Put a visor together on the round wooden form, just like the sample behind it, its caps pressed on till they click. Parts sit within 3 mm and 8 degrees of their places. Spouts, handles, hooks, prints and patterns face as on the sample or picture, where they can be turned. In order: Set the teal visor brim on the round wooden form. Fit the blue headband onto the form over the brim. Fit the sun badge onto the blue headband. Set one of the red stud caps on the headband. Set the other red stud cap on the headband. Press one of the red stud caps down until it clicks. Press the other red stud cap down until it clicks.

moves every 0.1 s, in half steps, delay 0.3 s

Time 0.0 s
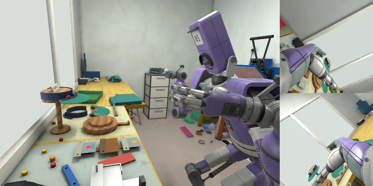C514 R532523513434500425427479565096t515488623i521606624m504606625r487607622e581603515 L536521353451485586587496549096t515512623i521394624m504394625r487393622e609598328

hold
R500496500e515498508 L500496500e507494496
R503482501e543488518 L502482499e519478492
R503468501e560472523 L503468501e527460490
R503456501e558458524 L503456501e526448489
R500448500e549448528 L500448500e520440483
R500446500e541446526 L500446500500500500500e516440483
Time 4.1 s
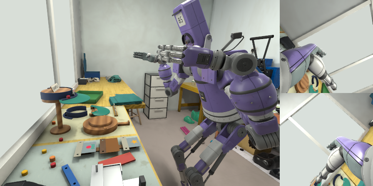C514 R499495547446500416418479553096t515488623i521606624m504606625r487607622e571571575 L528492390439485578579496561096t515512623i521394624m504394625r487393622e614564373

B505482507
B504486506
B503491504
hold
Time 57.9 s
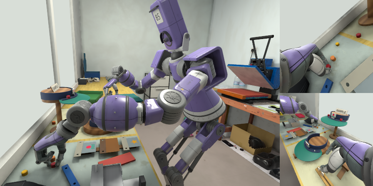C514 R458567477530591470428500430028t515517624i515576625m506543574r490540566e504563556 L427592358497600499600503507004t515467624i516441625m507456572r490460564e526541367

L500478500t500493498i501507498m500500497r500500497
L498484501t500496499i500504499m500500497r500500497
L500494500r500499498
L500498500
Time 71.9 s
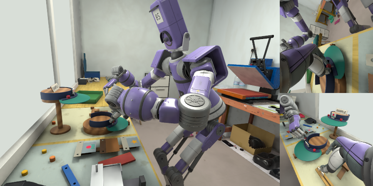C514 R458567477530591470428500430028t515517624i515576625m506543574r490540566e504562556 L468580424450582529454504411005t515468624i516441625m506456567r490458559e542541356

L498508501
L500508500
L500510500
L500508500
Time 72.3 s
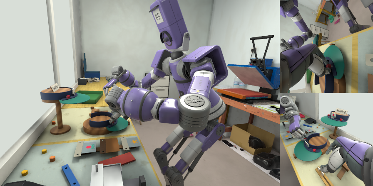C514 R458567477530591470428500430028t515517624i515576625m506543574r490540566e504563556 L467581424450582529454504411005t515468624i516441625m506456567r490458559e542541357

L500506500
hold
hold
hold
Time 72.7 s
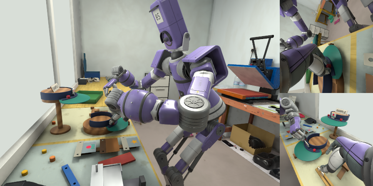C514 R458567477530591470428500430028t515517624i515576625m506543574r490540566e504563556 L467583424450582529454504411005t515468624i516441625m506456567r490458559e542542357

Lt500498500i500502500
Lt500499500i500501500
Lt500501500i500499500
Lt500502500i500498500
Lt500503500
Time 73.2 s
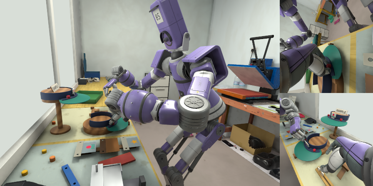C514 R458567477530591470428500430028t515517624i515576625m506543574r490540566e504563556 L467583424450582529454504411005t514468624i515440626m506456567r490458559e542542357

Lt500503500i499497500
Li499495500m500500502r500501502
Lr500501504
Lt501501500m500500502r500501505
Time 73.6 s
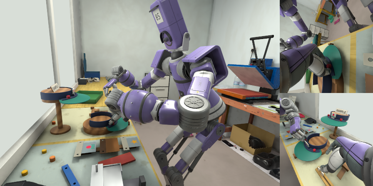C514 R458567477530591470428500430028t515517624i515576625m506543574r490540566e504563556 L467583424450582529454504411009t514471624i515438626m506455567r490458559e542542357

Lm500500502r500501504
Lm500500502
Lm500500502
L502494499m500500502r500500501
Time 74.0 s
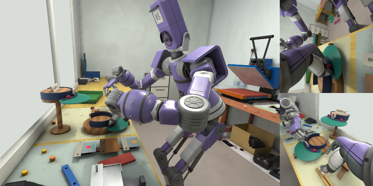C514 R458567477530591470428500430028t515517624i515576625m506543574r490540566e504563556 L467583424450582529454504411013t515472624i515434626m506456570r490460565e542542357

L504484498m500500502
L504478498m500500502
L504478498
L504482498m500501501
Lm500501501
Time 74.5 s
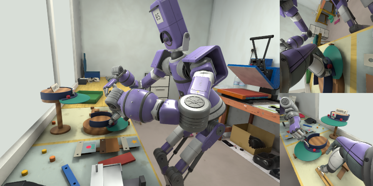C514 R458567477530591470428500430028t515517624i515576625m506543574r490540566e504562556 L468580423450582529454504411013t515473624i515433626m506456573r490460566e543541356

hold
hold
Rt505502500i500504500m500500501
Rt530517498i501519499m499499515r500499507
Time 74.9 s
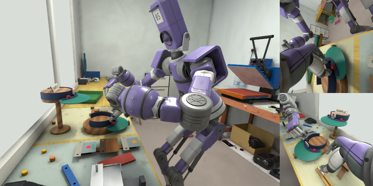C514 R458567477530591470428500430028t515517624i515576625m506543574r490540566e504563556 L468578423450582529454504411012t515473624i515433626m506457574r490460566e543540356

Rt550539486i505541492m497528545r499508533
Rt548558468i510557476m497581545r495549553
Rt519566456i508542477m499602515r494593532
Rt490554461i506522483m501577486r494592500
Rt486529479i503507493m501532482r496555481
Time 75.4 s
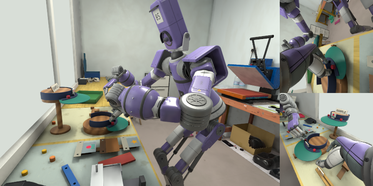C514 R458567477530591470428500430025t556541619i518607622m505554608r489541588e504563556 L468578423450582529454504411012t515473624i515433626m506457574r490460566e543540356

Rt491508496i501499501m500507494
Rt499492507i495479517m499480512r500496503
Rt494478513i491447528m499432515r502454518
Rt483465511i492422521m501404482r505412499
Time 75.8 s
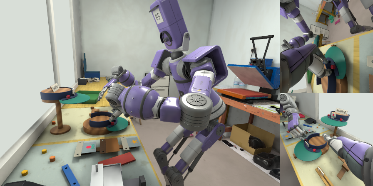C514 R458567477530591470428500430026t560602575i526640601m504646608r483639604e504562556 L468578423450582529454504411012t515473624i515433626m506457574r490460566e543540356

Rt470457501i497432507m503424454r507413461
Rt471463494i500462498m502465454r506449446
Rt481477494i500489498
Rt490490496i500496499m500499493
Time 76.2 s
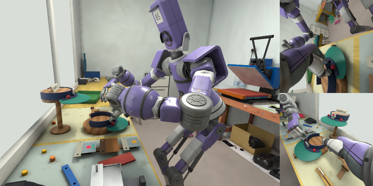C514 R458567477530591470428500430000t547576588i516576629m505560610r486569615e504563556 L468578423450582529454504411012t515473624i515433626m506457574r490460566e543540356

Rt497497498i500497499r500500497
R499500498t497498498i501495498m500500499 L503494496499496498500
R497502495t498498499i500497499 L503486489497488495500
R499506489500498504500i500497499 L506482486495476487500e508472485
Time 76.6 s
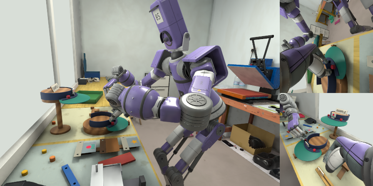C514 R458567477530591470428500430000t523546582i517552626m506543575r490540567e504563556 L468578423450582529454504411012t515473624i515433626m506457574r490460566e543540356

R500512487498498510500i500499500 L507484487493464479500e506470486
R501514484496496514500 L505486488491456475500
R501516481496496518500 L504488486494452472500
R501516477493496522500 L505488484496450471500
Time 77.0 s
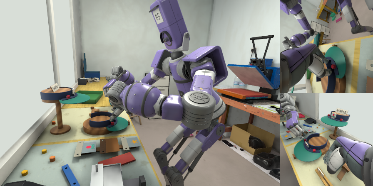C514 R458568476528591470429498430000t521544581i517548624m506543574r490540566e504564555 L469575420453586520467504406012t515473624i515433626m506457574r490460566e545535353

R503514476493494524500 L505490484499450469500
R505512475493494524500 L505490484503452471500
R506510472493494522500 L504490482506452472500
R506508472492494523500 L503492480507452471500
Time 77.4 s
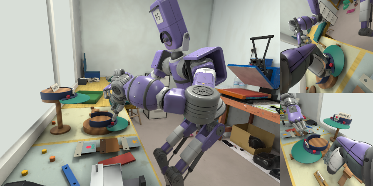C514 R457571471516593467432486428000t521544581i517548625m506543574r490540566e508567555 L471573417469595502503503400012t515473624i515433626m506457574r490460566e545531352

R506508472492494523500 L503492480510452472500e508484494
R506508472492496523500 L505492479512450471500e511484492
R506508472492496523500 L505492479514452475500e516488492
R506506472489494522500 L505492479515452476500
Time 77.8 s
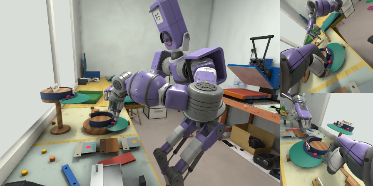C514 R458573465501592462440470426000t521544581i517548625m506543574r490540566e513572553 L473571413490599499539503408012t515473624i515433626m506457574r490460566e546528351

R507506474489494522500 L506492477518450479500
R506508477491496518500 L506494477521452480500
R505506479492496515500 L507494476525452482500
R504506482493496513500 L508496477524454485500
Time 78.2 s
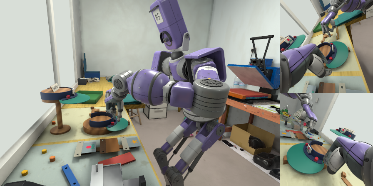C514 R459575459488589455449455426000t521544581i517548625m506543574r490540566e518575551 L474569408508599509570501429012t515473624i515433626m506457574r490460566e551526348

R504508482496498509500 L508496477523456488500
R503510485 L508494477519464490500
R502510490 L511492474514474493500
R500510496 L508494477507486496500
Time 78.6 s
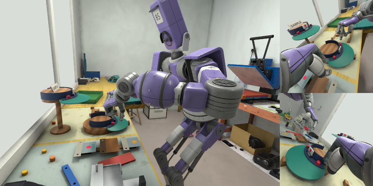C514 R459576454479584450457446428000t521544581i517548625m506543574r490540566e521578549 L476568404513594530590501457012t515473624i515433626m506457574r490460566e559526346

R501506497 L505498488
hold
hold
hold
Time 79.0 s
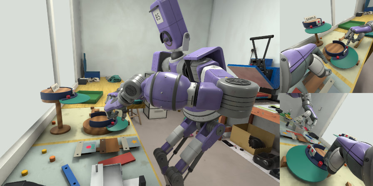C514 R460578452479584450457446428000t521544581i517548625m506543574r490540566e522578548 L478567400512591541596500473012t515473624i515433626m506457574r490460566e565524345

R500510500
R501520497
R501522497
R500520500
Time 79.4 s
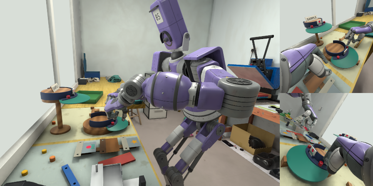C514 R460579452479584450457446428000t521544581i517548625m506543574r490540566e523579548 L478567400512591541596500473012t515473624i515433626m506457574r490460566e565524345

R501520502
R501524502
R500530500e512506498
R500534500e512506496
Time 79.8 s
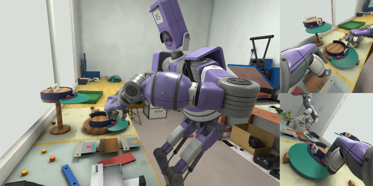C514 R460582452478583449457445428000t521544581i517549625m506543574r490540566e524579548 L478567400512591540596500473012t515473624i515433626m506457574r490460566e565524345

R500534500i501495499
hold
Ri501493498
Ri501493498
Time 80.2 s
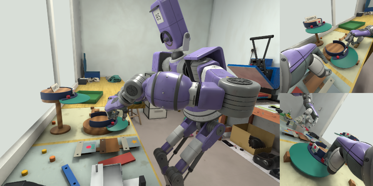C514 R460582452477582448458443429000t521544581i517553626m506543574r490540566e525579549 L478567400512591540596500473012t515473624i515433626m506457574r490460566e565524345

Ri501492498
Ri501491497
R497530499
R496522497i501491497
R496512497i502490496
R499500498i502490496
R499490498
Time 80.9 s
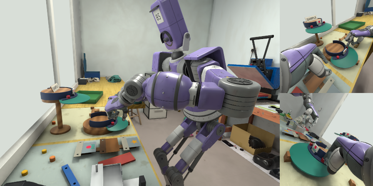C514 R460582452477582448458444429000t521544581i517551626m506543574r490540566e525579548 L478567400512591540596500473012t515473624i515433626m506457574r490460566e565525345

R500480500i501491497
R500476500i501493497
R500482500i500502501
hold
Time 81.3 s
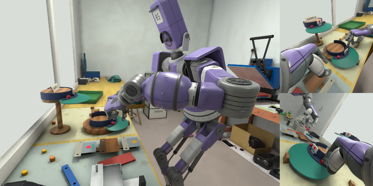C514 R460581452479584450457446428000t521544581i518543622m506543574r490540566e523579548 L478567400512591541596500473012t515473624i515433626m506457574r490460566e565525345

Ri499505502
Ri499505502
hold
Ri499503501
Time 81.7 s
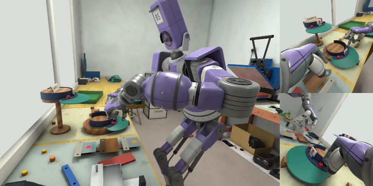C514 R460578452479584450457446428000t521544580i518543623m506543574r490540566e522579547 L478567400512591540596500473012t515473624i515433626m506457574r490460566e565524345

hold
hold
hold
hold
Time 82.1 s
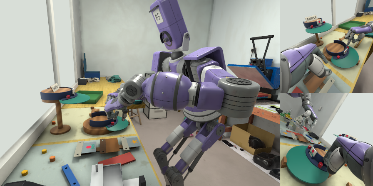C514 R460578452479584450457446428000t521544580i517547624m506543574r490540566e522579547 L478567400512591540596500473012t515473624i515433626m506457574r490460566e565524345

hold
R490484485500506500500
R484472465500514500500
R498480433500524500500
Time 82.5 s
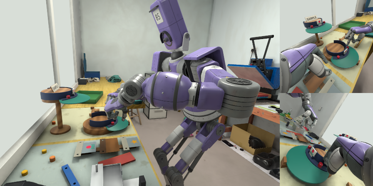C514 R460578452479584450457446428000t521544580i517548624m506543574r490540566e522579547 L478567400512591540596500473012t515473624i515433626m506457574r490460566e565524345

R519494408500534500500
R535504409501538502500e554538376
R544512425501534502500e546520417
R537516446498522501500e528510458
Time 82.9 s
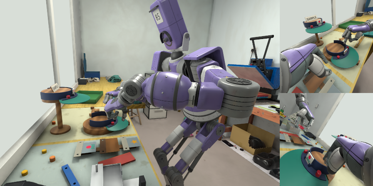C514 R459574441472584453448446434000t521544580i517548624m506543574r490540566e524586527 L478567400512591540596500473012t515473624i515433626m506457574r490460566e565524345

R523518467500510500500e510502485
R511514483500504500500e503500496
R503506494
hold
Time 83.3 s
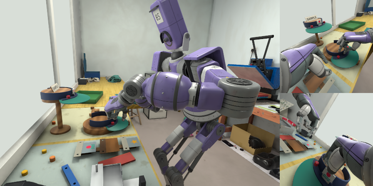C514 R466577427463584460435446447000t521544580i517548624m506543574r490540566e531589515 L478567400512591540596500473012t515473624i515433626m506457574r490460566e565524345

R501500502
R501502502
R500512500e496500509
R500520500e493498517
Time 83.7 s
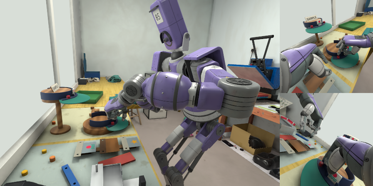C514 R467578426462584460435446447000t521544580i517548624m506543574r490540566e531589515 L478567400512591541596500473012t515473624i515433626m506457574r490460566e565525345

R498522501e494498519
R500520500e493496517
R500520500e492496515
R500524500i500500501e494498514
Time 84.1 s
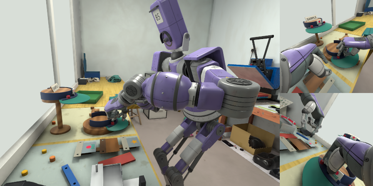C514 R467581426462584460435445447000t521544580i517548625m506543574r490540566e530589518 L478567400512591540596500473012t515473624i515433626m506457574r490460566e565524345

R500530500e499500512
R498536501504500498500
Ri501496499
Ri501495498
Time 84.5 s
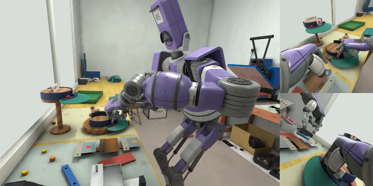C514 R468582426461582459436444448000t521544580i517551626m506543574r490540566e529588521 L478567400512591540596500473012t515473624i515433626m506457574r490460566e565525345

Ri501493498
Ri501494498
Ri501494498
Ri501491497
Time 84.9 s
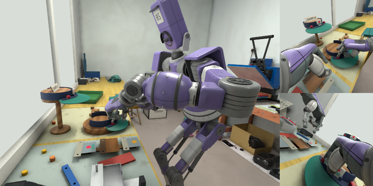C514 R468582426461582458436443448000t521544580i517553626m506543574r490540566e529588522 L478567400512591540596500473012t515473624i515433626m506457574r490460566e565525345

Ri501493498
Ri501493498
R496524497i501492497
R495514498i502490497
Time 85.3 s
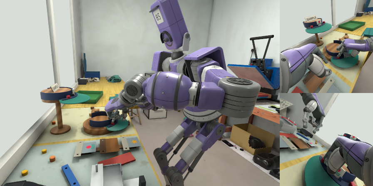C514 R468582426461582458436443448000t521544580i517551625m506543574r490540566e529588522 L478567400512591540596500473012t515473624i515433626m506457574r490460566e565525345

R495502498
R497492499i502490496
R500482500e482494496
R500476500i500497499e475492500
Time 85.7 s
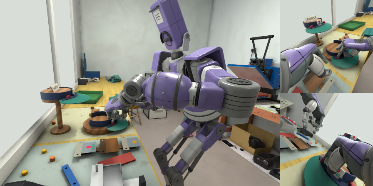C514 R467582426462583460435445447000t521544580i518547624m506543574r490540566e528588521 L478567400512591541596500473012t515473624i515433626m506457574r490460566e565525345

R500482500i499504501e481494499
Ri499505502
hold
Ri500502501
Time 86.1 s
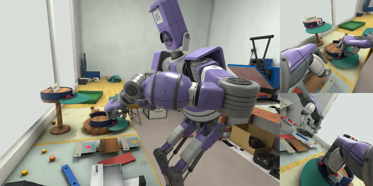C514 R467578426462584460435446447000t521543581i518544623m506543574r490540566e524587520 L478567400512591540596500473012t515473624i515433626m506457574r490460566e565524345

Ri500502501
hold
R500502500
R502510499
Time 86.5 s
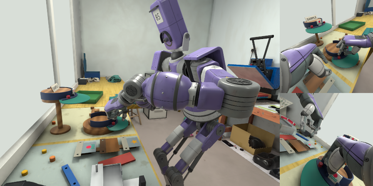C514 R467578426462584460435446447000t521544580i518547624m506543574r490540566e524587520 L478567400512591540596500473012t515473624i515433626m506457574r490460566e565524345

R503518501
R503518501
R500514500
R499510498
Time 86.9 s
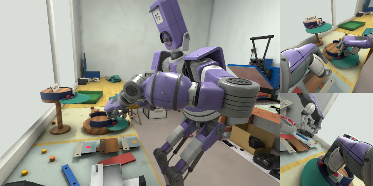C514 R467580426462584460435446447000t521544580i518547624m506543574r490540566e525587521 L478567400512591541596500473012t515473624i515433626m506457574r490460566e565524345

R497506499
R496506497i499501500
R496504497
R496498497
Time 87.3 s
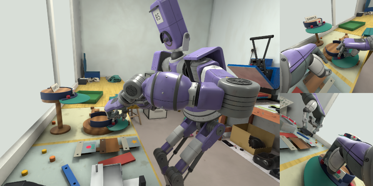C514 R467582426462584460435445447000t521544580i518547624m506543574r490540566e526588521 L478567400512591540596500473012t515473624i515433626m506457574r490460566e565524345

R497494499
R497484499
R500478500
R500484500i500502501
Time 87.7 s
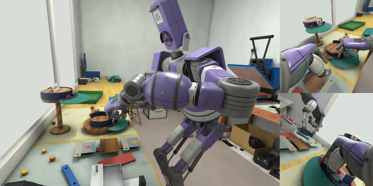C514 R467581425462584460435446447000t521544580i518546624m506543574r490540566e525587521 L478567400512591541596500473012t515473624i515433626m506457574r490460566e565525345

R500494500
hold
hold
R504508503
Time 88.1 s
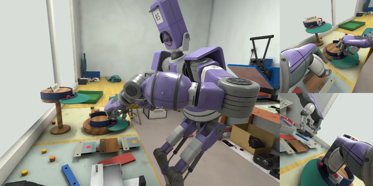C514 R467578425462584460435446447000t521544580i518547624m506543574r490540566e524587519 L478567400512591541596500473012t515473624i515433626m506457574r490460566e565525345

R506516503
R504518503
R503516501
R500510500
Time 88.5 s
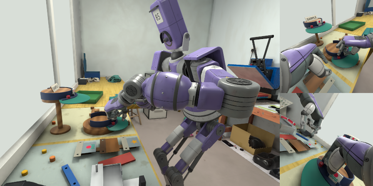C514 R467579426462584460435446447000t521544580i518548624m506543574r490540566e525587520 L478567400512591541596500473012t515473624i515433626m506457574r490460566e565525345

R499506498
R497504499
R496504497i499500500
R494504497
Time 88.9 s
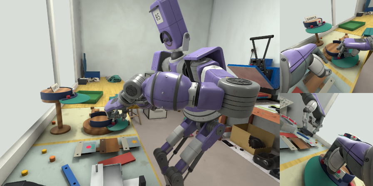C514 R468582426462584460435445447000t521544580i518548625m506543574r490540566e526588521 L478567400512591540596500473012t515473624i515433626m506457574r490460566e565524345

hold
R496498497
R499492498i499501500
R499484498
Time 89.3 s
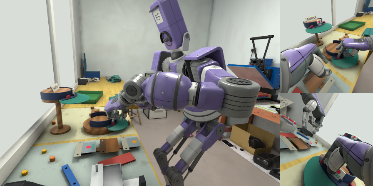C514 R467582425462583460435445447000t521544580i517547624m506543574r490540566e526588521 L478567400512591540596500473012t515473624i515433626m506457574r490460566e565525345

R500478500i500501500
R500484500
R500494500i500502501
Ri500502501
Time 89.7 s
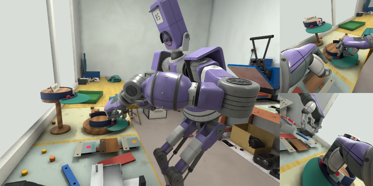C514 R467579425462584460435446447000t521544580i518546624m506543574r490540566e524587519 L478567400512591541596500473012t515473624i515433626m506457574r490460566e565525345

hold
hold
hold
hold
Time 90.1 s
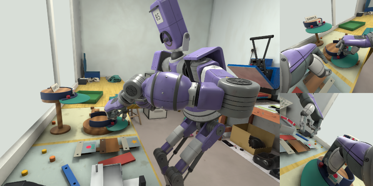C514 R467578425462584460435446447000t521544580i518548624m506543574r490540566e524587519 L478567400512591540596500473012t515473624i515433626m506457574r490460566e565525345

hold
hold
R494486519500500496500
R485472540502498490500
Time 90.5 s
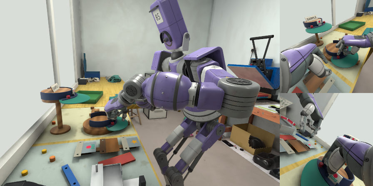C514 R467578425462584460435446447000t521544580i518548625m506543574r490540566e524587519 L478567400512591541596500473012t515473624i515433626m506457574r490460566e565525345

R469468566505492475500e434470551
R461470589506488460500e417454569
R468470601506486456500
R480470603506486456500
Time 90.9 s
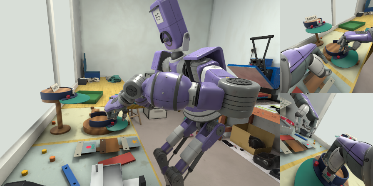C514 R463573436475589461430456443000t521544580i518548625m506543574r490540566e517584525 L478567399512591541596500473012t515473624i515433626m506457574r490460566e565524345

R489472603509486457500
R489476603509488457500
R485480596508488460500
R486482584507490467500
